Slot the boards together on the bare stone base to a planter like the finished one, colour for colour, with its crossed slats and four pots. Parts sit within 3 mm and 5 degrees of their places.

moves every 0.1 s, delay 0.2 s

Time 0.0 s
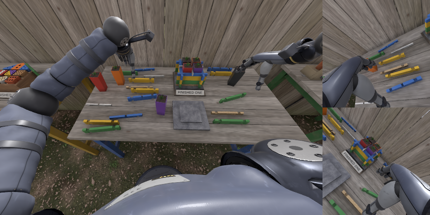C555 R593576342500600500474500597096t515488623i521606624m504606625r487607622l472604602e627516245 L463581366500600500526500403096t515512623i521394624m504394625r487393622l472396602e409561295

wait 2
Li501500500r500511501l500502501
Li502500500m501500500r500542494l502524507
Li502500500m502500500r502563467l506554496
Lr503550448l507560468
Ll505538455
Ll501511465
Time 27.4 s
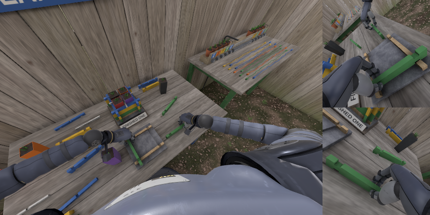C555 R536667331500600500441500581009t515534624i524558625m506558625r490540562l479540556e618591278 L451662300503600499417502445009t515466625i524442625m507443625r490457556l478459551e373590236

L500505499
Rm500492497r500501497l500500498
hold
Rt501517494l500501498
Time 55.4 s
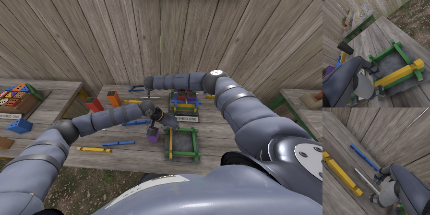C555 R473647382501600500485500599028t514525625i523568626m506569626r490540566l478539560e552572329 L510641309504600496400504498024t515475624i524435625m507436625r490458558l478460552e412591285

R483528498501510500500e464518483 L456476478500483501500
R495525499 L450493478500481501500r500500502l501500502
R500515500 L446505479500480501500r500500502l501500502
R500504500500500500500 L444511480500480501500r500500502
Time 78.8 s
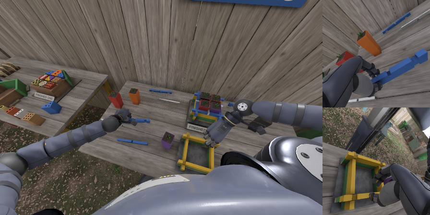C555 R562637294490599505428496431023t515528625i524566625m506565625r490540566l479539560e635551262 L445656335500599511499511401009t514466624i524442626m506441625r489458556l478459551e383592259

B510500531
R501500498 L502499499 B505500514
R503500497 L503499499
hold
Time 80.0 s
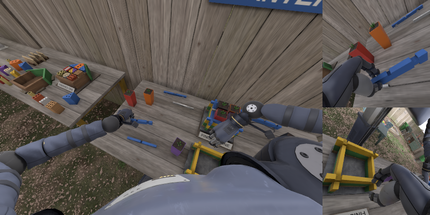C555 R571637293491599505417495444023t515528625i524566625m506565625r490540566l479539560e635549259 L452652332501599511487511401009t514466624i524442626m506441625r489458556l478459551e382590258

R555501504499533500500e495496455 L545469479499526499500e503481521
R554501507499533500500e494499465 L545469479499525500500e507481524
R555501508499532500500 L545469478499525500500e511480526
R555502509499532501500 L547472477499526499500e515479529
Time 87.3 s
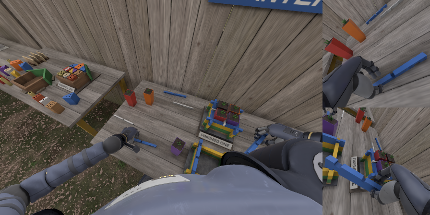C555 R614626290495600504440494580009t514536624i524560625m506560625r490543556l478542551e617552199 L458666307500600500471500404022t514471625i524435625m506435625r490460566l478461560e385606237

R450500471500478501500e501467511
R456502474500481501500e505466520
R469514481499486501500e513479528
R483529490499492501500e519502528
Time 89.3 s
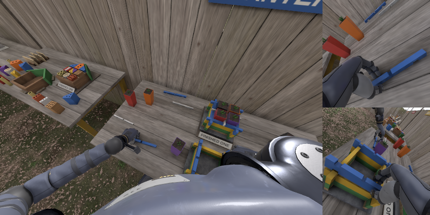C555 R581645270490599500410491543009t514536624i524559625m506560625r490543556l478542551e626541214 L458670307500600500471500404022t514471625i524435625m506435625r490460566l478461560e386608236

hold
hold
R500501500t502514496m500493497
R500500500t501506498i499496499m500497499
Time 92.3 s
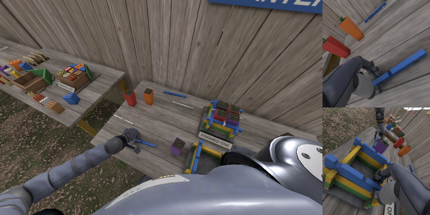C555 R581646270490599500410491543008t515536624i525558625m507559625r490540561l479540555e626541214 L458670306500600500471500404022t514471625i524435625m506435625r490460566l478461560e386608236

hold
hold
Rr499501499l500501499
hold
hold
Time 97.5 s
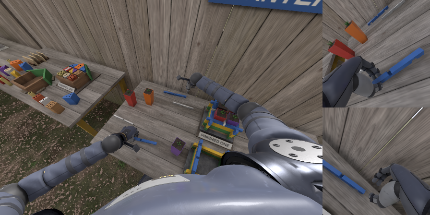C555 R548653400498600500524501597027t515526624i524568625m506568625r490540566l479539559e592594308 L458662306500600500472500404009t515466624i524441625m506443625r490457555l478458551e384605237

R489526503
R499516501501500499500 Lt500483494m500508496
R500506500
hold
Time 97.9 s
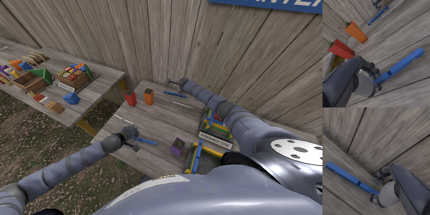C555 R538665404499600500530500595027t515526624i524568625m506568625r490540566l479539559e574599313 L458662307500600500472500404009t515466624i524441625m506442625r490457555l478458551e385605237

hold
R500505499t500503500i500498500m500497500 L504499484
R500511499t500504500i500496500m500496500 L509499470
R500512498499500500500t500504500m500496500 L510499466
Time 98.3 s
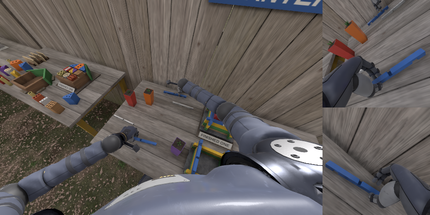C555 R538666404500600500530500595027t515526624i524568625m506568625r490540566l479539559e573600313 L458662306500600500472500404009t515466624i524441625m506442625r490457555l478458551e385605237

R500508499t500504500i500496500m500496500 L508499470
R500504500t500504500i500496500m500496500 L504500482
Ri500496500m500496500
Rt500504500i500496500m500496500
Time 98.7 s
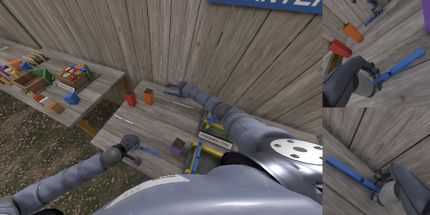C555 R538671403500600499530501595017t515531624i524564625m506563625r490540566l479539559e571601313 L462662293500600500472500404009t515466624i524441625m506442625r490457555l478458551e384607230

Rt500504500i500496500m500496500
Rt500499500i500496500m500501500
Rt500503499i500499500m500499499
Rt501511497i499497499m500495498r500501498l500500499
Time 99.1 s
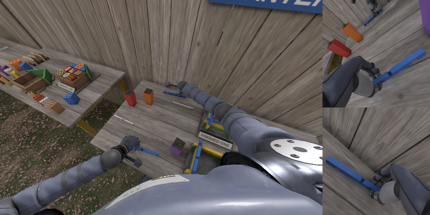C555 R538671403500600499530500595011t515533625i524560625m506559626r490540566l479539559e571601313 L462662292500600500472500404009t515466624i524441625m506442625r490457555l478458551e384607228

R500498500t501518494i499494497m500492497r500500497l500500497
R500486498500499500500i499493497r500500497
R500473496500497500500t501517494i499492497m500491496r500500497l501500498e519492500
R499465486500489500500r500500497l501501498e534489495
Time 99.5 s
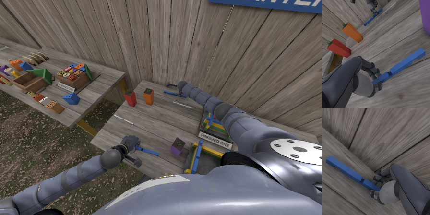C555 R538670403500600499530501595009t515535624i524559625m506559625r490540564l479540557e571601312 L462662292500600500472500404009t515466624i524441625m506442625r490457555l478458551e384607228

R497463476500480500500r500500497l501501498e543488489
R496464468500475500500r500500497l500500498e545486486
R495465466500472501500r500501497l500500498
R495466465499471501500
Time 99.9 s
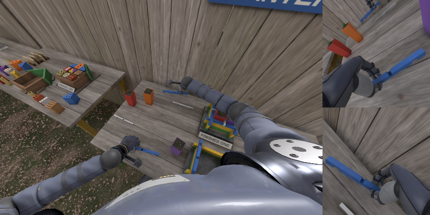C555 R537655396500600500509500600009t515535624i524559625m507559625r490540560l479540554e584597310 L462662292500600500472500404009t515466624i524441625m506442625r490457555l478458551e384607229

R495466465499472500500r500501498l500501498
R494465466500472501500
R495465466499471501500
R495465465499471501500t502516494r499501499l500501499
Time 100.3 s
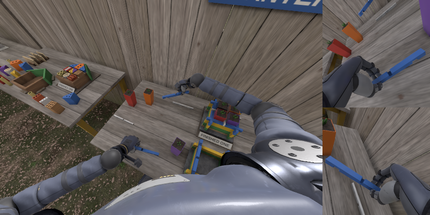C555 R535640380500600500468500595009t515535624i524559625m507559625r490541557l479541552e601589304 L462662292500600500472500404009t515466624i524441625m506442625r490457555l478458551e384607229

R495465466499472501500
R495465467500472501500
R495467469500474500500
R496475475499479500500
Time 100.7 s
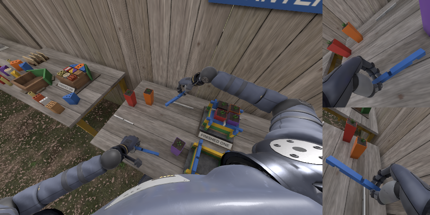C555 R533625365500600500431500573009t516535624i524559625m507559625r490542556l478542551e612578300 L462662292500600500472500404009t515466624i524441625m506442625r490457555l478458551e384607229

R497482484499485501500
R498491492499492501500
R499497498
hold
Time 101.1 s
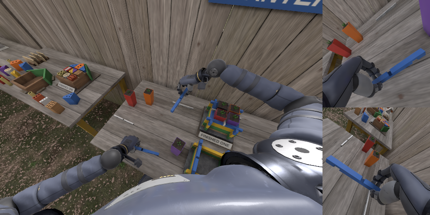C555 R531615355500600499414500550009t516535624i524559625m507559625r490542556l478542551e616572297 L462662292500600500472500404009t515466624i524441625m506442625r490457555l478458551e384607229

hold
B500500499
B497500491
B491500475
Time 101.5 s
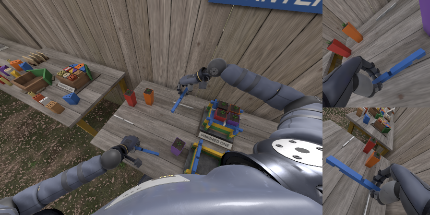C555 R531615355500600499413500550009t516535624i524559625m507559625r490542556l478542551e616572297 L462662292500600500472500404009t515466624i524441625m506442625r490457555l478458551e384607229

R502499499 B486501458
B482501444
B479501437
R501500499 L501499500 B478501434
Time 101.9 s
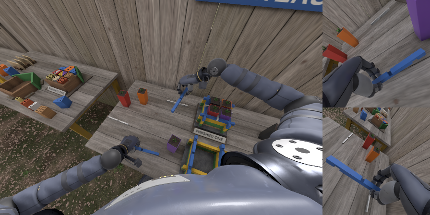C555 R532615355500600499413500550009t516535624i524559625m507559625r490542556l478542551e615572300 L462662292500600500472500404009t515466624i524441625m506442625r490457555l478458551e384607226

L500500500 B478501436
B481501443
B485501455
R499500500 B490501471
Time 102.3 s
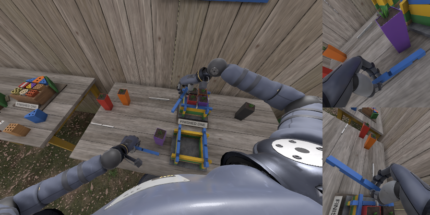C555 R531615355499600499413500550009t516535624i524559625m507559625r490542556l478542551e614572301 L462662292500600500472500404009t515466624i524441625m506442625r490457555l478458551e384607227

B496500489
R497500502 L498500501
Lt500484495m499509496
hold
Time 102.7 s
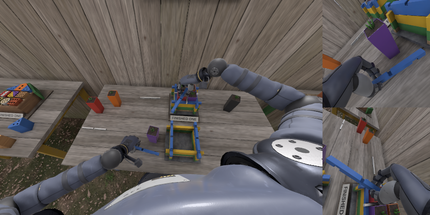C555 R531615355499600499413500550009t516535624i524559625m507559625r490542556l478542551e616572298 L462662292500600500472500404009t515466624i524441625m506442625r490457555l478458551e384607229

hold
hold
L500500499
hold
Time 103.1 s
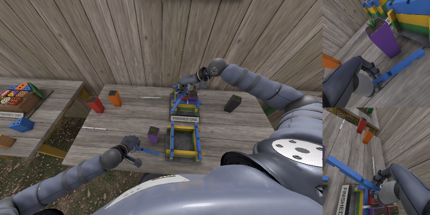C555 R531615355500600499414500550009t516535624i524559625m507559625r490542556l478542551e616572298 L462662292500600500472500404009t515466624i524441625m505442625r490457555l478458551e384607229

hold
L500500500
R500500499500499500500 L501497500
R500500500500492500500 L506486502
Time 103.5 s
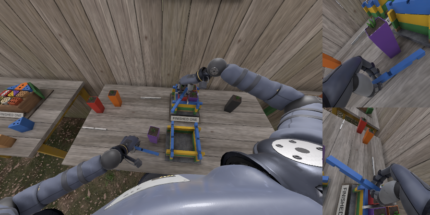C555 R531615355500600499413500550009t516535624i524559625m507559625r490542556l478542551e616572297 L462662292500600500472500404009t515466624i524441625m505442625r490457555l478458551e384607228

R500500500500484500500 L512472505500499500500
R500499501500476500500 L519458509500498500500
R500500501500469500500 L524447511500497500500
R500500500500466500500 L526443512500497500500e527509546
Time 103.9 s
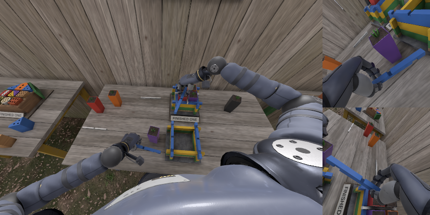C555 R531615355500600499406500535009t516535624i524559625m507559625r490542556l478542551e615573299 L465654294500600500473500404009t515466624i524442625m505442625r490457555l478458551e386608231

R500500500500466500500 L528445512499497500500e534506553
R500500500500467500500 L532455514499497500500e543505552
R500500500500469500500 L538467516500497500500e550505548
R500500500500476500500 L547482520500496500500e557504542
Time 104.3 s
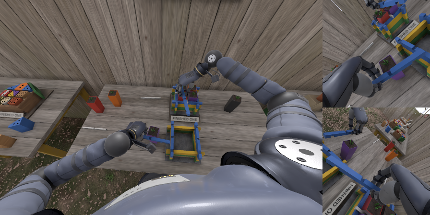C555 R531615355500600499401500485009t516535624i524559625m507559625r490542556l478542551e609576305 L477629299501600500477500403009t515466624i524442625m505442625r490457555l478458551e397612250

R500500500500483500500 L555493524500494500500e561502536
R501499500500491500500 L559497525500494499500e562498530
L560498524500494499500e555489529
L554500523501495499500e543476532
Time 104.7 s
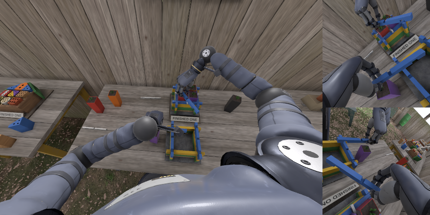C555 R531615355500600499411500454009t516535624i524559625m507559625r490542556l478542551e601577311 L499623308501600499484499401009t515466624i524442625m505442625r490457555l478458551e422613269

Rt502515495m499490495r500501499 L546505520501496499500e530471531
L529519513501497499500e513478521
L514533507e499487511
L504535503500499499500e492493505
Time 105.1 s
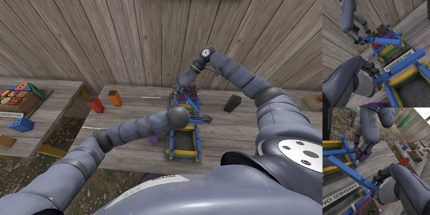C555 R531615355500600499412500453009t516535624i524559625m507558625r490542556l478542551e600577311 L521624318501600500492500400009t515466624i524442625m505442625r490457555l478458551e442605283

L500529500e492495503
L499517499e495497502
Rt501516495m499492497
hold
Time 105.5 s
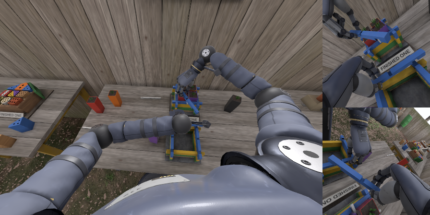C555 R531615355500600499412500453009t517535624i524559625m507558624r490543556l478542551e601577311 L524638319501600500493500400009t515466624i524442625m505442625r490457555l478458551e441601286

L500500500
hold
L500501501500502500500
L500503501499504500500
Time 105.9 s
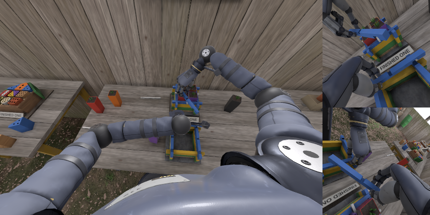C555 R531615355500600499412500453009t517535624i524559625m507558625r490543556l478542551e601577311 L523638319502600500493500400009t515466624i524442625m505442625r490457555l478458551e440600286

L500507500
L500509500
L500510500
L499510500
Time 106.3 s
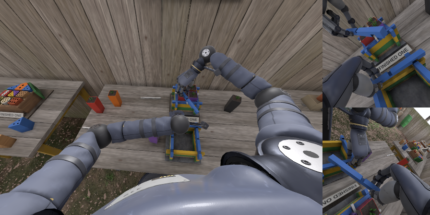C555 R531615355500600499412500453009t517535624i524559625m507558625r490543556l478542551e601577311 L524640319502600499489499401009t515466624i524442625m505442625r490457555l478458551e440601286

L499511500
Rt500516494 L500511500
L500506500
hold
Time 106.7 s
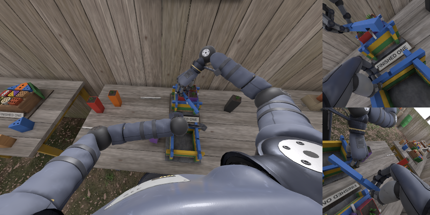C555 R531615356500600499411500453009t517535624i524559625m507558625r490543556l478542551e601577311 L523644319502600499490499401009t514466624i524442625m505443625r490457555l478458551e439602285

L500505500
hold
Lt500488496i499505498m500506497
L500502500t500496499i500502500m500502499
L500499500t500501500i500499500m500499500
Lt500502500i500498500m500498500
R500500497500499500500 L500497500t500503500i500497500m500497500
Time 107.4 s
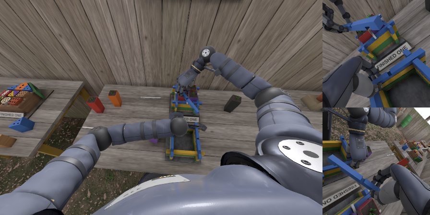C555 R531615356500600499411500453009t516535624i524559625m507558625r490543556l478542551e601577312 L524645319502600499490499401010t514467624i524442625m505443624r490457555l478458551e440603285

R506501484500494500500 L498486499t500503500i500495500m500496500
R512502469500489500500 L495475500t500503500i500497500e495490507
R516504454500483500500 L483474501i500498500m500497501r500501502l500500502e484489507
R516505443499478499500 L469477501t501501500i500499501m501497501r500502506l501502505e471491503
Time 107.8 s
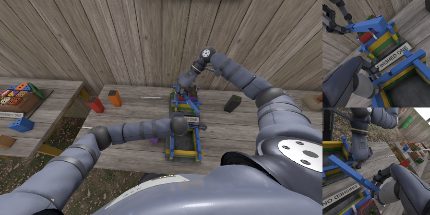C555 R532615352501600499413500450009t516535624i524559625m507558625r490543556l478542551e602577310 L523642319502600499490499401017t514470625i524438625m505439624r490457555l478458551e439602285

R509505438499476499500 L454482502t501500500i500498501r500502504l501503506e457493497
R502505438499476500500 L444486504i500499500r500501506l500501503e448492492
R494505439499476500500 L440489503r500501505l500500502e444490487
R488506441499476500500 L440490503l500500502e445488482
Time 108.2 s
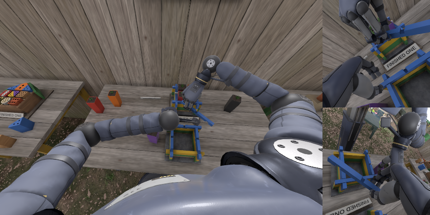C555 R538617330501600500432501426009t516535624i524559625m507558625r490543556l478542551e611575302 L510632320502600499490499401022t515472625i524436626m506435625r490459560l478460555e427598286

R481506442499476500500 L441497504e446489476
R474506443499476500500 L441507504r500500501e448491469
R469507449499478500500 L441513504500499501500l501500501e452491465
R469510457499481499500 L441515503e456489462
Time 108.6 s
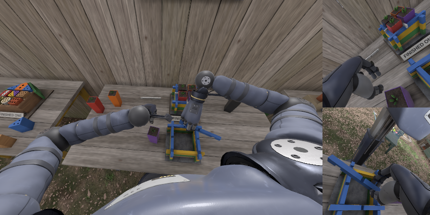C555 R534620303502600500463500407009t516535624i524559625m507558625r490543556l478542551e611579301 L484629322502600499489499401022t515472625i524435625m506435625r490460565l478460558e402593278

R478522471500487500500 L442516503e460487461
R489534485500494500500 L442516503l500501501e464486460
R497536494499498500500 L443516504e469485461
R500529498 L444516504e474483464
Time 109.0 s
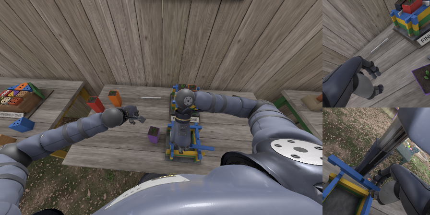C555 R522626285502600500491501400009t516535624i524559625m507558625r490543556l478542551e597591307 L459635323501600499490499400022t515472625i524435625m506435625r490460566l479460559e383588262

R500516500 L442516504e479483467
Rt499516495m499491496 L441516503e483485469
L441516503e486485473
L442516503e489485478
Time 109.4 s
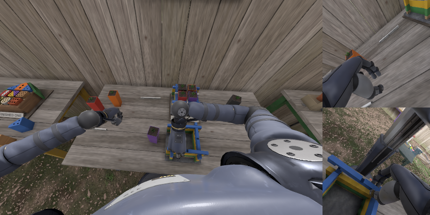C555 R521638283502600499493500400009t516535624i524559625m507558625r490543556l478542551e595595304 L432642325501600499490499400022t515472625i524435625m506435625r490460566l478461560e371581246

L443516503e492487483
L443516504501499501500e494489487
L442516504
L444516503
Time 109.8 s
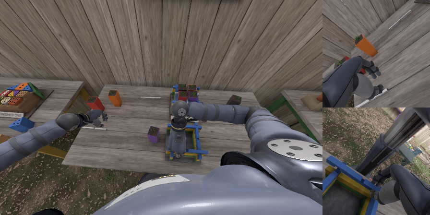C555 R521638283502600500493500400009t515534624i524559625m506558625r490543556l478542551e595595304 L407649326501600499490499400022t515472625i524435625m506435625r490460566l478461560e366575236

L455521502
L470525502
L485526501
L494523501
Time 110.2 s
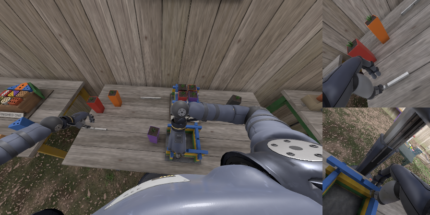C555 R521638283502600500493500400009t515534624i524559625m506558625r490543556l478542551e595595304 L383657327501600500491500400022t515472625i524435625m506435625r490460566l478461560e365573234

L499515500
hold
hold
hold
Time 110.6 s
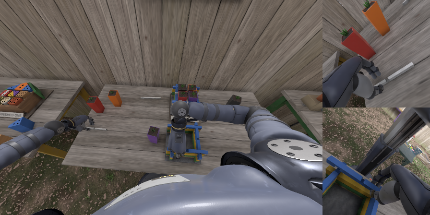C555 R521638283502600499493500400009t515534624i524559625m506558625r490543556l478542551e595595304 L379666328500600500491500400022t515472625i524435625m506435625r490460566l478461560e367576236

hold
R500502500501499501500 L501506499t500495500i500504500m500505500
R499504500502497503500 L501511498t500494500
R499507499 L501511498t500494500i500505500m500506500
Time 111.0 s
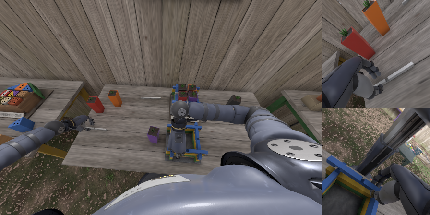C555 R521638283502600500493500400009t515534624i524559625m506558625r490543556l478542551e595595304 L379668327500600500491500400020t515471625i524436625m506436626r490460566l478461560e367577237

R500509499 L500508499t500495500i500505500m500506500
R501510500 Lt500495500i500505500m500506500
R500510501 Lt500495500i500505500m500506500
R500510500t501516494 L501500500t500500499i500505500m500501499
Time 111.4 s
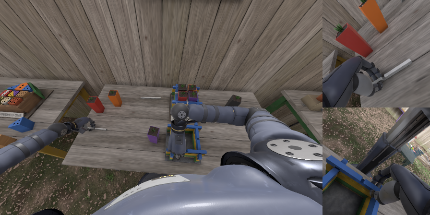C555 R521641283500600501495501400009t515534624i524559625m506558625r490543556l478542551e596596303 L379671327500600500491500400007t515465625i524442625m506443626r490460566l478461560e368579237

R501510500 Lt500495498i500501499m500503498
R500508500 Lt501488496i499503498m499505497r500500499l501499498
Lt502481494i498505497m499508496r500500497
Lt502481493i498508497m499509496l501499497
